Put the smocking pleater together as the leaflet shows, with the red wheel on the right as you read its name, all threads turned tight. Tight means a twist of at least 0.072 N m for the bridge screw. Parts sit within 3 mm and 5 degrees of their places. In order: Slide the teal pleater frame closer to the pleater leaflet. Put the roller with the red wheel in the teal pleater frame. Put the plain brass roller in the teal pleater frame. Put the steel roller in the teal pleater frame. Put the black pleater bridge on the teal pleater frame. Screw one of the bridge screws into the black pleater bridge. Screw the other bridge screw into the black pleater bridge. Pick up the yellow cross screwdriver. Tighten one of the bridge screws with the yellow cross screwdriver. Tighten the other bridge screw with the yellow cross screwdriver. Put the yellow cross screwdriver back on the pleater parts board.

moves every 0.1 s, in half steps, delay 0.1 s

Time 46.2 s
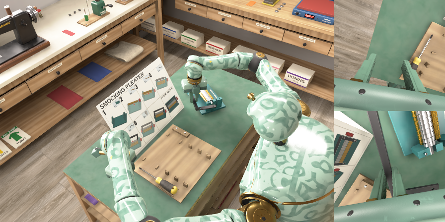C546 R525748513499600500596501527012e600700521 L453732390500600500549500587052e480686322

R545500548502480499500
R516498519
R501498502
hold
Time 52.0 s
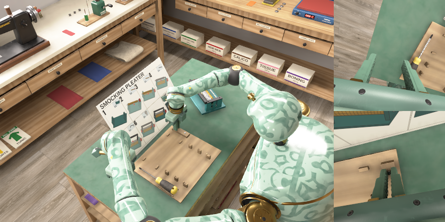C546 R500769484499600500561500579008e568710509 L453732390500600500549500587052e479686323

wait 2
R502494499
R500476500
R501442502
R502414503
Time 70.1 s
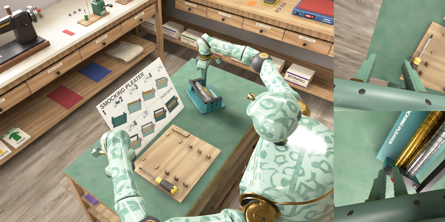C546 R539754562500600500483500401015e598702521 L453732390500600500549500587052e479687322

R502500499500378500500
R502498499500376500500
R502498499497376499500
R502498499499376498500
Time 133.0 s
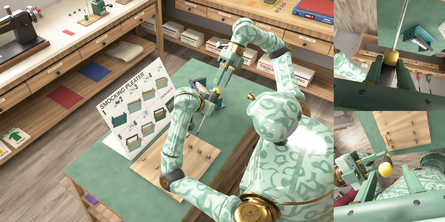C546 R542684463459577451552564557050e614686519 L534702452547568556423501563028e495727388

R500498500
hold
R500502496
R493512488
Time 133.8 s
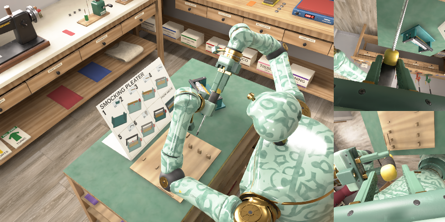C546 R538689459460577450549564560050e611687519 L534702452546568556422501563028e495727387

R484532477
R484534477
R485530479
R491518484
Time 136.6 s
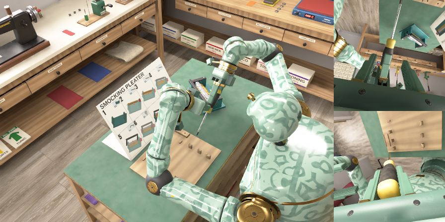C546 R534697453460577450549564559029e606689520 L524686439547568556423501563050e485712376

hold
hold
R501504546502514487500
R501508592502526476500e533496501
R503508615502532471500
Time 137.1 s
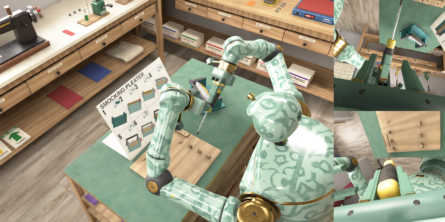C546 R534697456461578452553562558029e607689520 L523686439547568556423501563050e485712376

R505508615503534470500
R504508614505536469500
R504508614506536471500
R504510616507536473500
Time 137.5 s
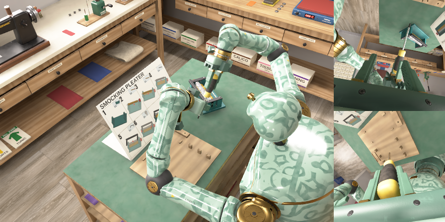C546 R535699480468586461577548543029e612689520 L524686439547568556423501563050e485712376

R504510616507536473500
R505508615510538473500
R504508614511538475500
R505508615512538477500
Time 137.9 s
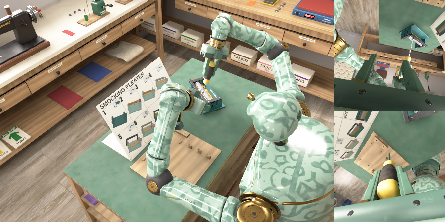C546 R536702504477593471593530522029e612686519 L524686439547568556423501563050e485712376

R504508616512540477500
R505506618513540478500
R505506615514540480500
R505506615515540482500
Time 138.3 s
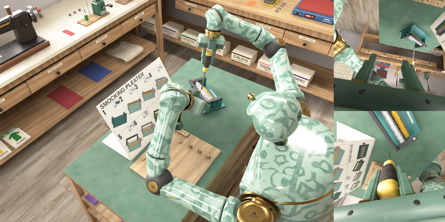C546 R536703528486598482599513496029e606680517 L524686439547568556423501563050e485712376

R505506615516540484500
R504508609517536485500
R504508597515532486500
R505518571513526490500
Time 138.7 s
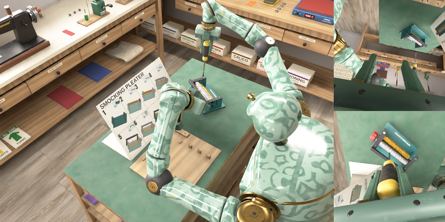C546 R537705551495600493595503470029e594676513 L524686439546568556423501563050e485712376

R503534540510514494500
R503534517505506497500
R503518505
R500502500
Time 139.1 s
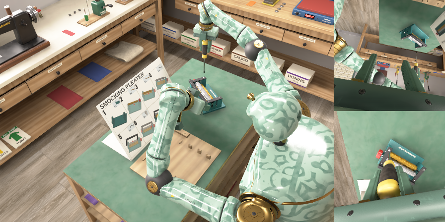C546 R538711561500600500591500458029e586679512 L524686439547568556423501563050e485712376

hold
hold
R502506499
R502520499
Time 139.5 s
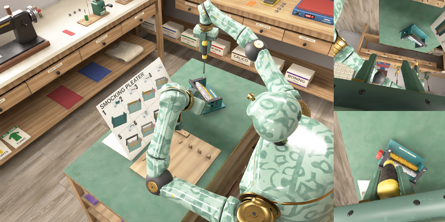C546 R538712561500600500591500458029e586679512 L523686439547568556423501563050e485712376

R501526497
R502522499
R503516498
R502514499
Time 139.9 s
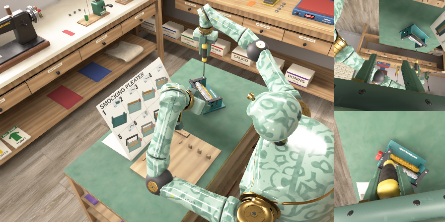C546 R538717561500600500591500458029e589682514 L523686439547568556423501563050e485712376

R499510498501528502500
R500504500501572502500
R498502501501604502500
R499500503501614502500
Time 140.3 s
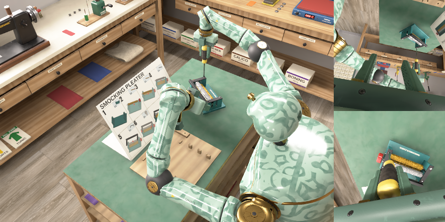C546 R538719561500600500572500430029e590683515 L524686439547568556423501563050e485712376

R499500503501614502500
R499500503501614502500
R499500503501614502500
R499500503501614502500
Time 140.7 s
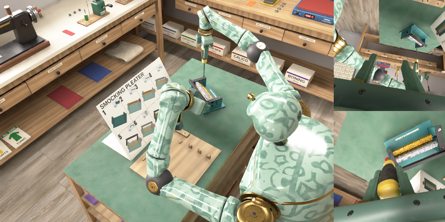C546 R538719562500600500507500400029e589684515 L524686439547568556423501563050e485712376

R502500503501614502500
R502500503502614503500
R501500502504616502500
R501500502503614501500
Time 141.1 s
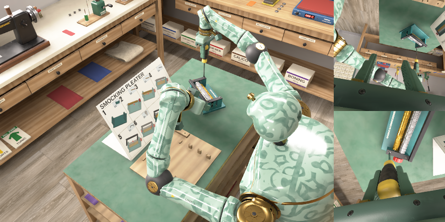C546 R538719562500600499431500427029e588685515 L524686439547568556423501563050e485712376

R502500503503614501500
R504500502503614501500
R503500501504614502500
R503500501504614502500e513502502
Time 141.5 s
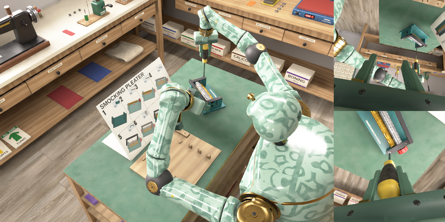C546 R539719562501600499400501501029e588686515 L523686439547568556423501563050e485712376

R503500501503584501500
R501500502502542499500
hold
hold
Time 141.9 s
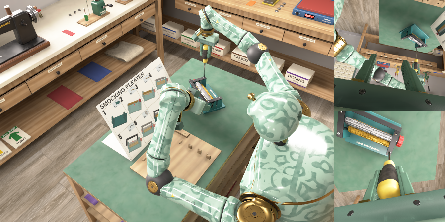C546 R539719562500600499418500557029e590686516 L524686439547568556423501563050e485712376

R501500502501504502500
R503500501503526501500
R502500499503550501500
R502500499502564499500e504496500 Le500502500
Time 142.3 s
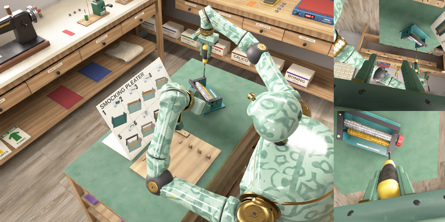C546 R539719562500600499422500563029e590687516 L524686439547568556423501563050e485712376

R503500501500562500500
R501500502500542500500
hold
hold
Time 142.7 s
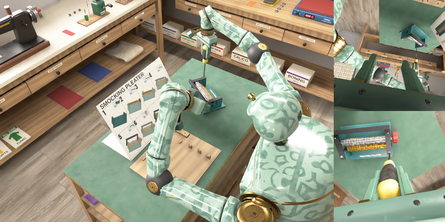C546 R539719562500600499452501588029e590686516 L523686439547568556423501563050e485712376

hold
R502490499
R502480499
R502464499
R502450496504496500500
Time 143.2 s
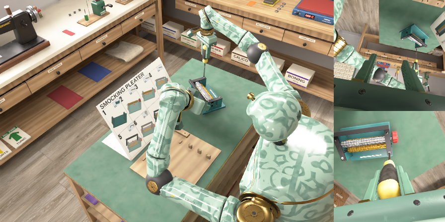C546 R539719563500600498453502588029e589685515 L523687440547568556423501563050e485712376

R505436485505470501500
R508456474503438501500
R512480472499412498500
R514494469497398499500
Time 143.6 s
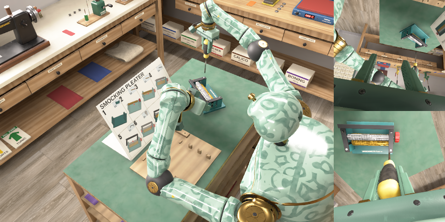C546 R540709560499600501435499576029e590680514 L524686439547568556423501563050e485712376

R515496463497392499500
R517494462498392501500
R515496463497392499500
R515496463497392499500
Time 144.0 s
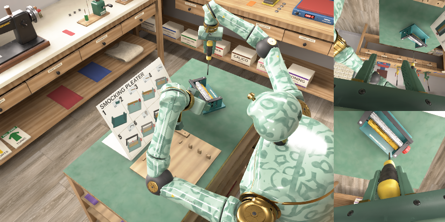C546 R543708552499600500400499499029e602679516 L524686439547568556423501563050e485712376

R514496464499392498500
R515494463500390500500
R515494463498390501500
R515494463497390499500
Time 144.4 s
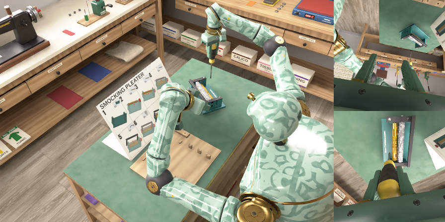C546 R546708546500600501424501436029e607677516 L523686439547568556423501563050e485712376

R514496464497392499500
R514496464499392498500
R515494463499392498500
R515494463498390501500
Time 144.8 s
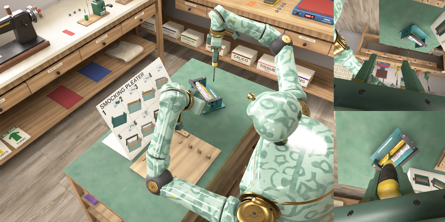C546 R548707538500600500493500400029e613676515 L523686439547568556423501563050e485712376

R515496463498390501500
R515496463497390499500e517506502
R514494464499392498500e515508503
R514496464499392498500e511508503
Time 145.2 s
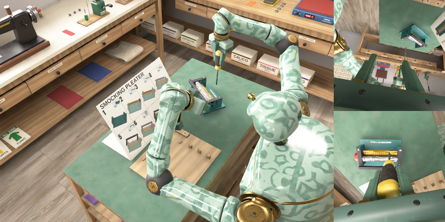C546 R552706531499600500567501425029e618676515 L524686439547568556423501563050e485712376

R514496464500390500500e514506501
R515504466497396499500
R512520472497422499500
R508536482500452500500
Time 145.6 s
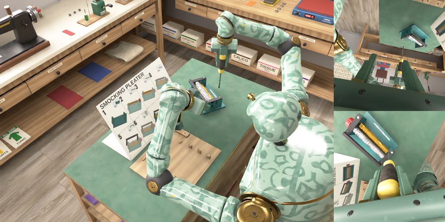C546 R554707523500600500600500494029e622677515 L524686439547568556423501563050e485712376

R503528494500478500500
R501510497
hold
hold
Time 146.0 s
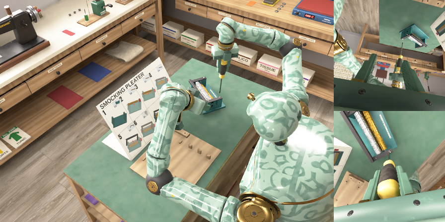C546 R555712521500600500599500516029e624680516 L523686439547568556423501563050e485712376

R503512498
R503524498
R503526498
R503520498
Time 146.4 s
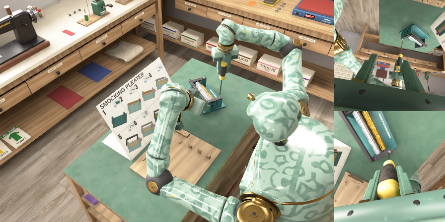C546 R555715521500600500599500516029e624682517 L524686439547568556423501563050e485712376

R503516498
R502514499500508500500
R499508498500546500500
R497504499500588500500
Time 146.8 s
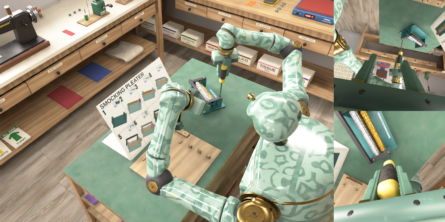C546 R556718521500600500599500514029e625684517 L524686439547568556423501563050e485712376

R498504501500608500500
R498502501500614500500
R499502503501616502500
R499502503501614502500
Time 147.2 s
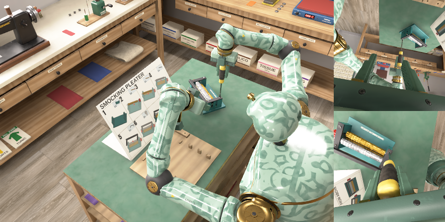C546 R555719521500600500584500446029e624686518 L524686439547568556423501563050e485712376

R499502503501614502500
R499502503500616500500
R500500504501616502500
R500500504501616502500
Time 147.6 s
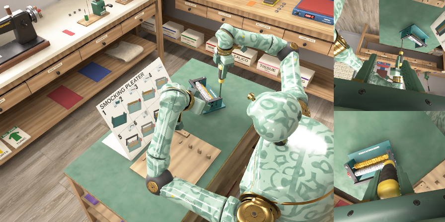C546 R555719521500600500518500402029e623688519 L524686439547568556423501563050e485712376

R502500503503614501500
R502500503503614501500
R502500503503614501500
R502500503503614501500e503504501
